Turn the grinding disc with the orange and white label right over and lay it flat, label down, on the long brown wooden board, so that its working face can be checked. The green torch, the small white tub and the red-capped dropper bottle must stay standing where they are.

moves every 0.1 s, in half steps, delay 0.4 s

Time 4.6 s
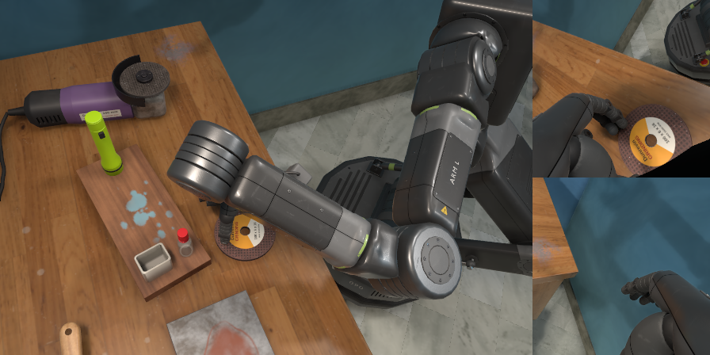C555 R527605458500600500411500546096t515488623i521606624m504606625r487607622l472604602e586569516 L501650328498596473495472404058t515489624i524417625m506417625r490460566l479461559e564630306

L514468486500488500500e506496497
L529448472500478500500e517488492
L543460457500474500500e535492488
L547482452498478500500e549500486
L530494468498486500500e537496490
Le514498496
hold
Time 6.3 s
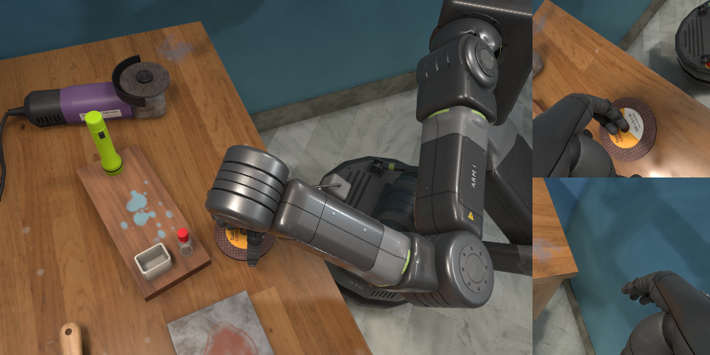C555 R527605458500600500411500546096t515488623i521606624m504606625r487607622l472604602e586569516 L510647318504596472514472405058t515489624i524417625m506417625r490460566l479461559e574629303

hold
hold
L500502502
L500504502
L502506500
L502498500
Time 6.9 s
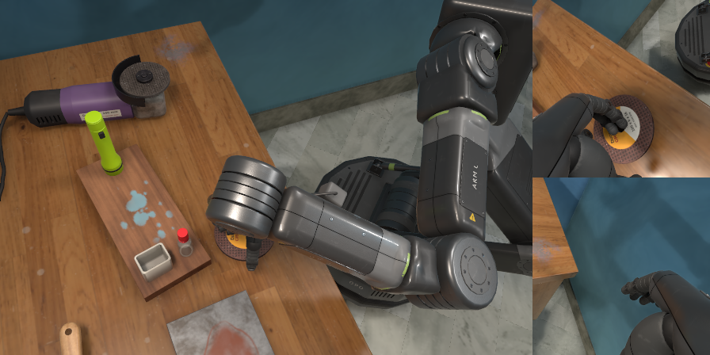C555 R527605458500600500411500546096t515488623i521606624m504606625r487607622l472604602e586569516 L510650319504596472514472405058t515489624i524417625m506417625r490460566l479461559e575631303

Li500499500m501499500
hold
hold
hold
hold
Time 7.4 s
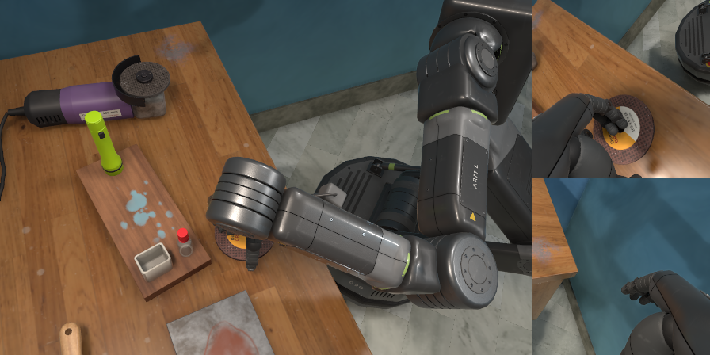C555 R527605458500600500411500546096t515488623i521606624m504606625r487607622l472604602e586569516 L510651319504596473514472405058t515489624i524417625m506417625r490460566l479461559e575631303

L502500502
L502502504
L503504512
L503502522i500498501
L504502536
L505502546m499498501
L508502551i501494500
L506502552i501493500
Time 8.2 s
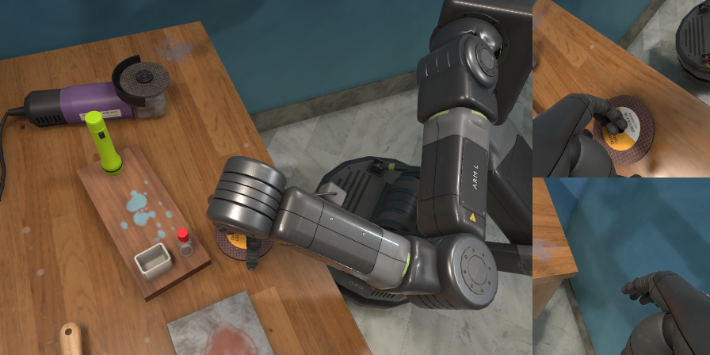C555 R527605458500600500411500546096t515488623i521606624m504606625r487607622l472604602e586569516 L510651320504596473514472405056t515490624i523419625m507418625r490460566l479461559e576631303

L506502552i501493500
L506502552i501493500
L508502553i501493500m500498500
L508502553i501493500m500497500
L506502552i501493500e494488499
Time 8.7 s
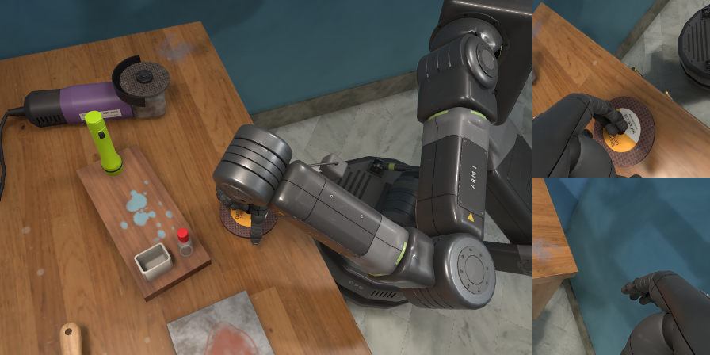C555 R527605458500600500411500546096t515488623i521606624m504606625r487607622l472604602e586569516 L511651329504596472514472405056t515490624i523420626m506418625r490460566l479461559e575631303

L506504552i501493500
L508504551m501499500
L508504553
L506504554
L506504552
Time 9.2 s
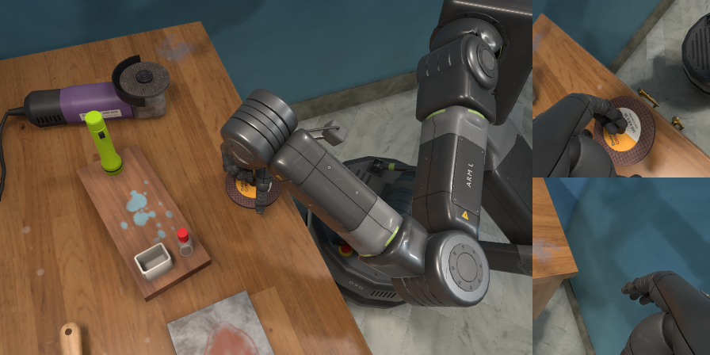C555 R527605458500600500411500546096t515488623i521606624m504606625r487607622l472604602e586569516 L513651344504596473514472405058t515490624i524417625m506416625r490460566l479461559e572630303

L507504541
L506504530
L504504516
hold
Lm499500500
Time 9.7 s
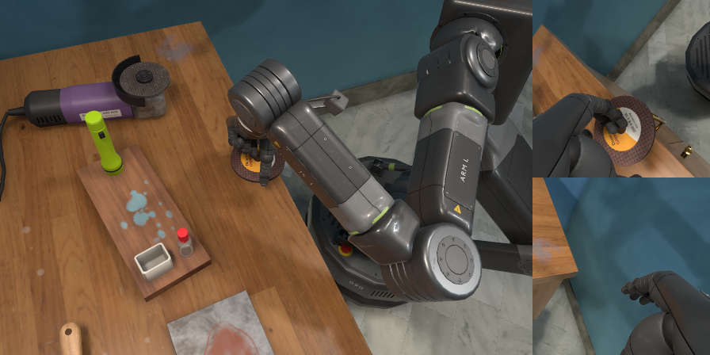C555 R527605458500600500411500546096t515488623i521606624m504606625r487607622l472604602e586569516 L514651356504596473514473405058t515490624i524417625m507416625r490460566l479461559e568627304

Li500493500
L500500504498502500500t500497500i500499500m500502500
L497490504490512499500i500501500m500501500
L495478509482522498500t501492500i500504500m500504500r500500498l500499499
L505480528478526499500t501486499i499509500m500507499r500500497l500500497
L519490544478526501500t501485498i499509499m500508499r500500497l501500497
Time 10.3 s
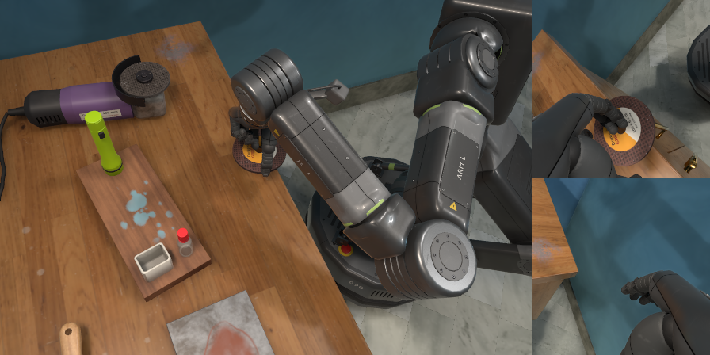C555 R527605457500600500411500546096t515488623i521606624m504606625r487607622l472604602e586569516 L515651361504596473514473405058t515490624i524417625m506416625r490460566l479461559e566626304

L528496551478526501500t499500500i500503500m500503500r500500501l500500501
L530498549480526500500t499502500i501501500
L530502551480526502500t500498500i500503500m500502500r500500501l500500501
L528508547480526504500t500499500i500504500m500504500r500500501l500500501
L525522541478528505500
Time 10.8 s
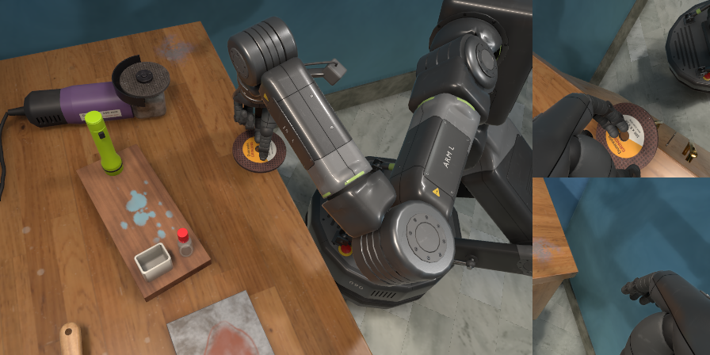C555 R527605458500600500411500546096t515488623i521606624m504606625r487607622l472604602e586569516 L515648366498591459496459409038t516476624i523424625m506423624r490460564l479461557e556619308

L518532530481526506500t500500501i500504501m500504501
L508534515481526508500m500504501
L498530498481526508500t500497500i500501500m500501500
L490520483481526508500t501489497i500506498m500505498r500500498l501500498
L487508475483524508500t500496500i500505500m500505500r500501500l501500500
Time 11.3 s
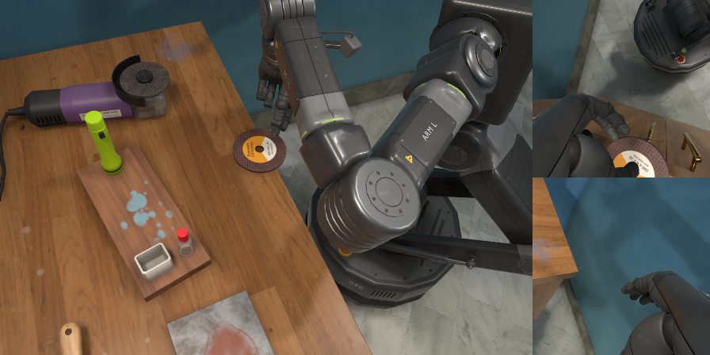C555 R527605458500600500411500546096t515488623i521606624m504606625r487607622l472604602e586568516 L521649377485582445479443421034t515476624i523428625m506426625r490460566l478461559e543609315

L489500479487516508500r500500501
L495500489491506507500t499499502i500504501m500505501r500500501
L500496496t499492501i500506500m500505500l500500501
L502490500t500496500i500506500m500505500
L502484500t500494500i500501500m500505500
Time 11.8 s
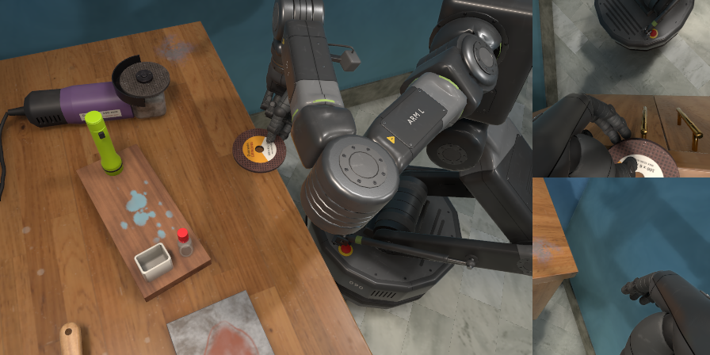C555 R527605458500600500411500546096t515488623i521606624m504606625r487607622l472604602e586568516 L520656376463568437465427441021t516469623i523435625m506433624r490460565l479461558e539607319

L502482500t500499499m500505500
L500480498t500498499i500502499m500501499
L500480498t501493497i500507498m500504498r500500499l500500499
L500480496r500500497l500500498
L500482496t501493498i499505499l501500497
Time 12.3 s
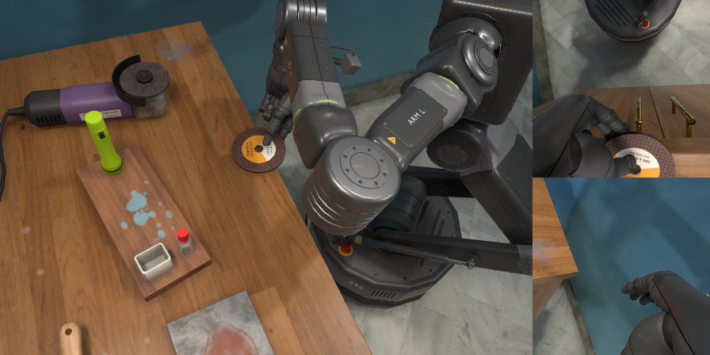C555 R527605458500600500411500546096t515488623i521606624m504606625r487607622l472604602e586568516 L518655374460564435466424445011t515466625i524440626m506440626r490460566l479461560e539607319

L500488498t500493498i499504499m500503498r500500497
Lt500492498i499504499m500504498r500500497l501499497
L502496502t501491497i499505498r500500497
Lt501490497i499506498m499505498r500500497l500500498
L500494500500498502500t501489497i499507498r500500497l500500498
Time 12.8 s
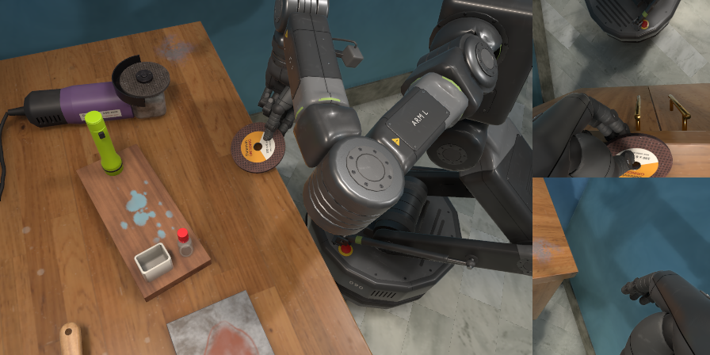C555 R527605458500600500411500546096t515488623i521606624m504606625r487607622l472604602e586568516 L518651373460565435466424445004t516462623i524443625m506442625r490460564l479461558e540606319

L491478491507484511500t501489496m499506498l500500498
L478460483517468524500t501489496r500499498l500499498
L469450476524458531500
L466450472526454533500t502488496i498507498m500506498r500499498l500499499
L464452472526452535500t502485494i498508497m500507497r500499498l500499499
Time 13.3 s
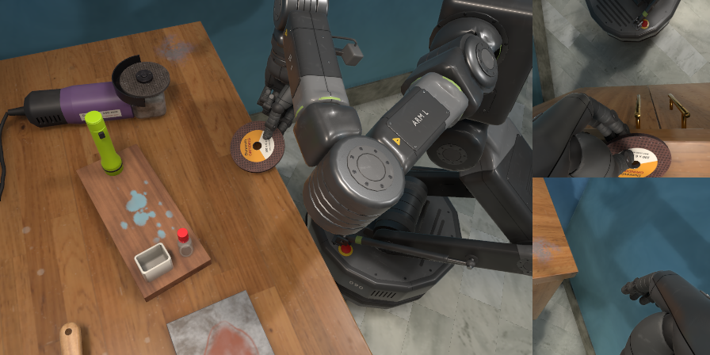C555 R527605458500600500411500546096t515488623i521606624m504606625r487607622l472604602e586569516 L517650373460564435467424445003t515460623i524444625m506443624r490460560l479460554e540606319

L465456474524454535500t502483494i498509497l500499499
L465460474524454535500t502481492i498509496m500508496r499499499
L464466472525452537500r499498499
L464470472525452537500t502481492i498510496
L467474474524452535500
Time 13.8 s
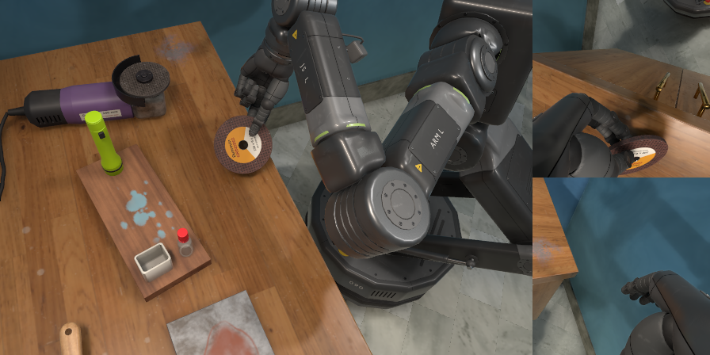C555 R527605457500600500411500546096t515488623i521606624m504606625r487607622l472604602e586568516 L509639367467569435511435425002t515461624i523445625m506444625r490459557l478459552e548612312

L466478472527452537500
L466482472527452537500
L466486472524452535500
L465488474524454535500
L465494474524454535500
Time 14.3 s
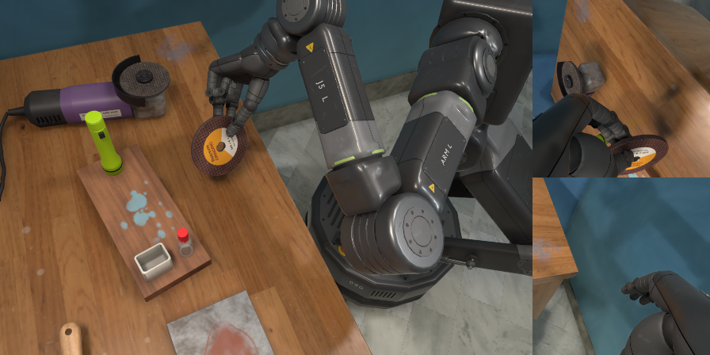C555 R527605458500600500411500546096t515488623i521606624m504606625r487607622l472604602e586569516 L499631359472574439562465430001t515460624i523445625m506444624r490457556l478458551e554618309

L466496472526452535500
L466498472527452537500
L466500472525452537500
L469504474524452535500
L467504474526452535500
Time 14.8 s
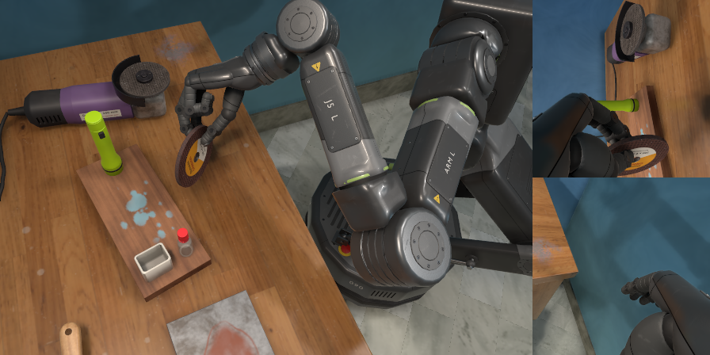C555 R527605458500600500411500546096t515488623i521606624m504606625r487607622l472604602e586569516 L490628352473579445590501457001t515460624i523445625m506444624r490457556l478458551e558623307

L466504472527452537500
L466506472527452537500
L466506472526452535500
L469504474524454533500
L475502479520462530500
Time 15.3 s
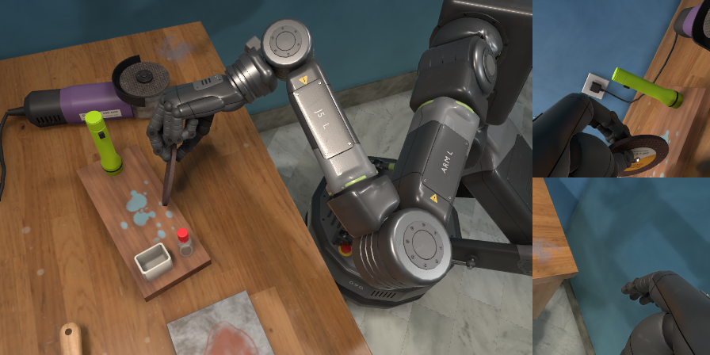C555 R527605458500600500411500546096t515488623i521606624m504606625r487607622l472604602e586569516 L479630344469583453591539509001t515460624i523445625m506444624r490457556l478458551e558624307

L482500486515472522500
L493498493507484511500
hold
hold
L502496502
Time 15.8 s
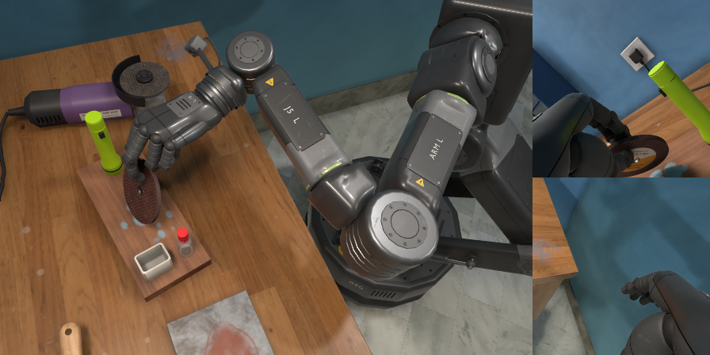C555 R527605458500600500411500546096t515488623i521606624m504606625r487607622l472604602e586569516 L470632337462582458563556554001t515460624i523445625m506444624r490457556l478458551e553619309

hold
L502504502t502484494i499508497m499506498
L504516503t502487495i499507497m499505498
L513526510t502489496i499506498m500504498
L523530521t501490496i499505498m500504498
L527530527t501491497m500503499
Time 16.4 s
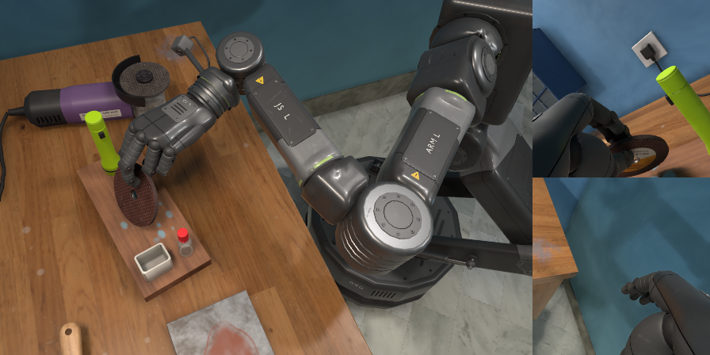C555 R527605458500600500411500546096t515488623i521606624m504606625r487607622l472604602e586569516 L468632336461582458556557560001t515460624i523445625m506444624r490457556l478458551e551617310

L523530525t501491497i499504499m500502500
L518526518t501495499i500502500m500501500
L516524516t500499500i500499500m500500499
L514524512t500499499m500500499
L511524509t500498499i499500499m500501499
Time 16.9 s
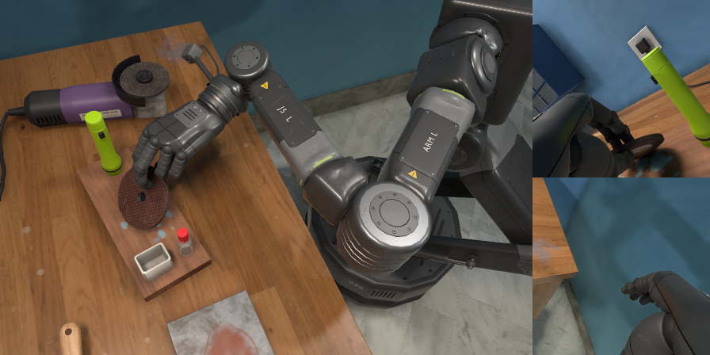C555 R527605458500600500411500546096t515488623i521606624m504606625r487607622l472604602e586569516 L471638339461582458556558560002t515462624i524445625m506444624r490457556l478458551e550617310

L509520509t500495498i500502499
L509520509t500495498i500501499m500502499
L509520507t500499498i500495499m500497499r500501501l500501501
L507518507t499499498i500494499m500496499r500501502l500500503
L502512502509500493500i499494499m499496499r500502506
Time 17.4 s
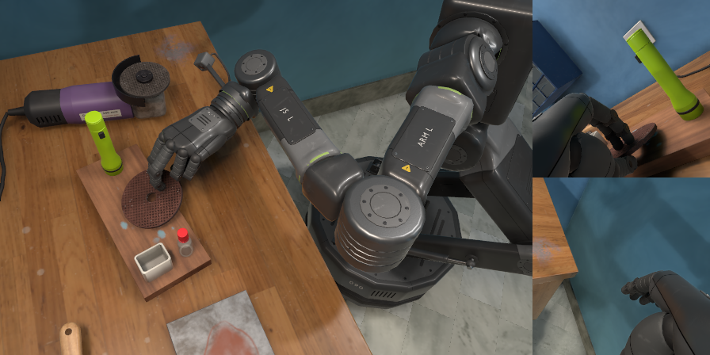C555 R527605458500600500411500546096t515488623i521606624m504606625r487607622l472604602e586569516 L475646343461581457556558560013t515469625i524442626m506440625r490457556l478458551e549616311

L495502493520500483500t499504499i499490500m499492500l500501503
L488496483527500477500t499505499m499492500r500501503l501502505
L483496480529500472500t500512500i499488501m500487501r500500502l501503504
L486496484524500479500i500493501m500488501r500500502l501501503
L493498491513502488500m500490501
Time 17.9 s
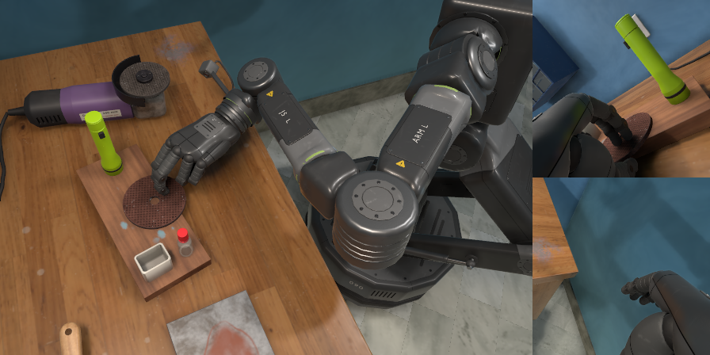C555 R527605458500600500411500546096t515488623i521606624m504606625r487607622l472604602e586569516 L477651345462583459557556561022t515471624i524435625m506434624r490458559l478459553e548615312

Lm500494501r500500502l500500501
L502500500502500500500t500501501m501503501r500500502
Li501501500m501506500r500500502
hold
L502494500i500502500m500506500
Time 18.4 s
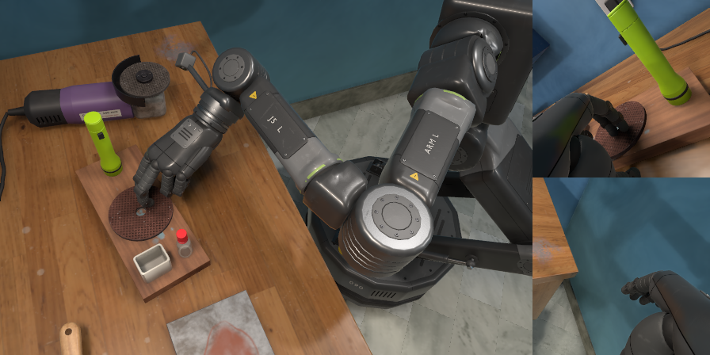C555 R527605458500600500411500546096t515488623i521606624m504606625r487607622l472604602e586569516 L474651342478595476564532569047t515482624i523422625m506419625r490459563l479461558e552618310

L502480500500500498500m500507500
L504460502t500507500i500494500m500498500
L507438505t500510500i500490500m500490500
L515422510t500504500i500496500m500494500
L524410517t500506500i500494500m500493500
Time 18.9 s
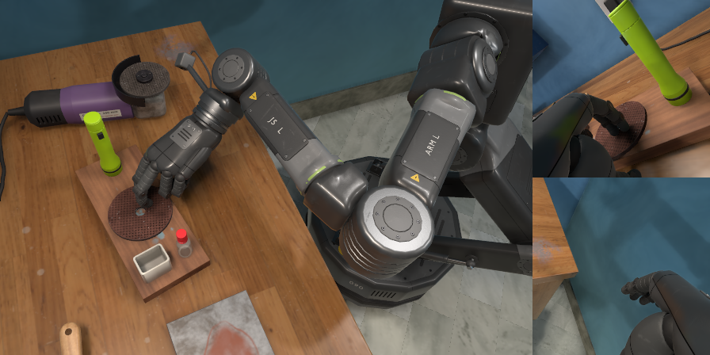C555 R527605458500600500411500546096t515488623i521606624m504606625r487607622l472604602e586569516 L474651342478595477565531569048t515484625i524422626m507420626r490459566l478461559e552618310

L526422517
L518454512t500509500i500491500m500491500
L511480507t500512500i500488500m500488500
L509486505
L509486509
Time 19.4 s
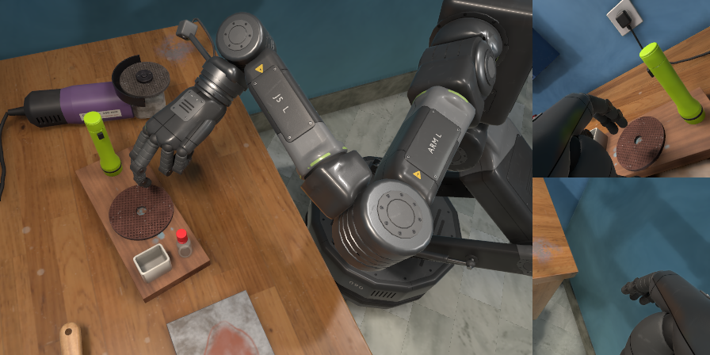C555 R527605458500600500411500546096t515488623i521606624m504606625r487607622l472604602e586569516 L476635344479595477565531569060t515491625i524416626m507416626r490459566l478461559e550615311

L509484509
L511484507e500494502
L509486507e500492502
L509486507e500490502
L509486505e500492502
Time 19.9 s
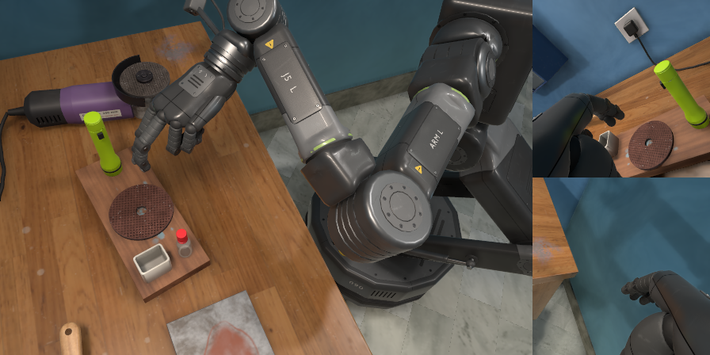C555 R527605458500600500411500546096t515488623i521606624m504606625r487607622l472604602e586569516 L479628346479595477565531569089t514505625i524401626m507402626r490459566l478461559e548612312

Re500500498 L510484503e516462496
L510484503e516460496
L514480500
L518474502
L528472513e512462501
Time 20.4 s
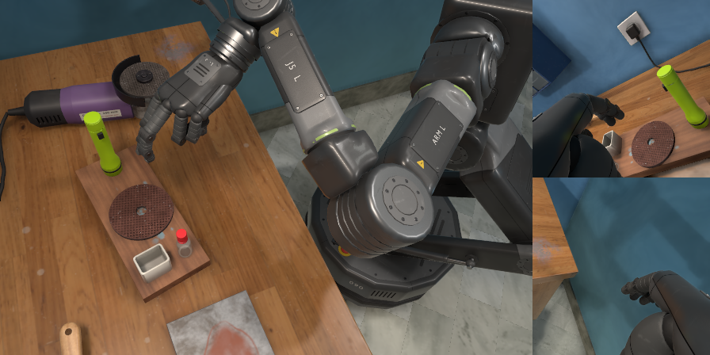C555 R527605458500600500411500546096t515488623i521606624m504606625r487607622l472604602e586568516 L481624347479595477565531569089t514505625i524401626m507401626r490459566l478461559e548609312

L531472522e513450505
L522478515
L509490507
hold
hold
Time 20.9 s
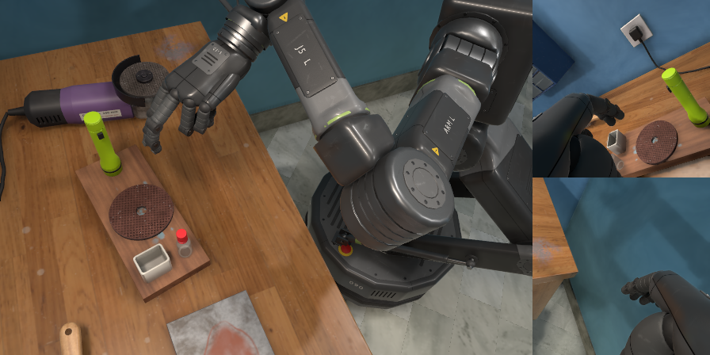C555 R527605458500600500411500546096t515488623i521606624m504606625r487607622l472604602e586568516 L485620349479595477565531569089t515505625i524401626m507401626r490459566l478461559e551600312

hold
hold
hold
hold
hold
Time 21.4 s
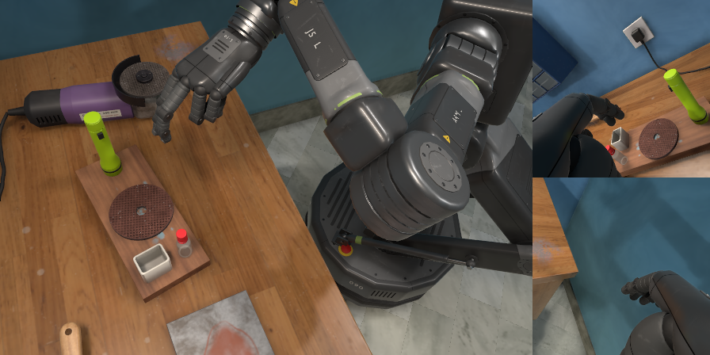C555 R527605458500600500411500546096t515488623i521606624m504606625r487607622l472604602e586568516 L487618351479595477565531569089t515505625i524401626m507401626r490459566l478461559e552596313

hold
hold
hold
hold
hold
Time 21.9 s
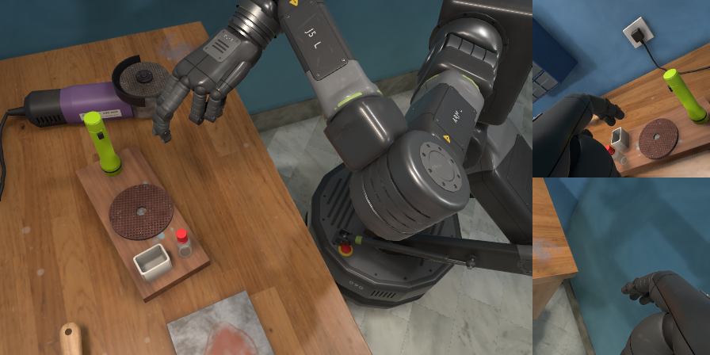C555 R527605458500600500411500546096t515488623i521606624m504606625r487607622l472604602e586568516 L487618351479595477565531569089t515505625i524401626m507401626r490459566l478461559e552596313

hold
hold
hold
hold
hold
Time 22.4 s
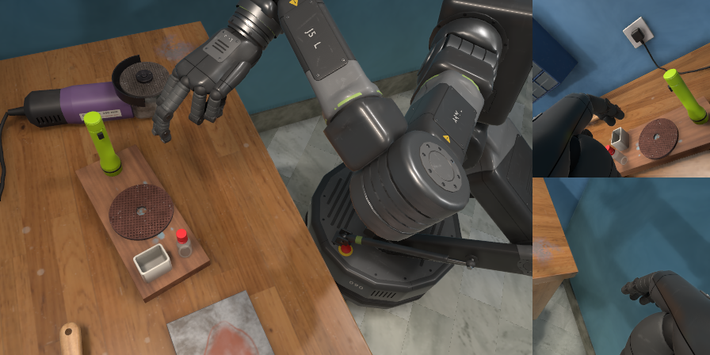C555 R527605458500600500411500546096t515488623i521606624m504606625r487607622l472604602e586568516 L487618351479595477565531569089t515505625i524401626m507401626r490459566l478461559e552596313

done
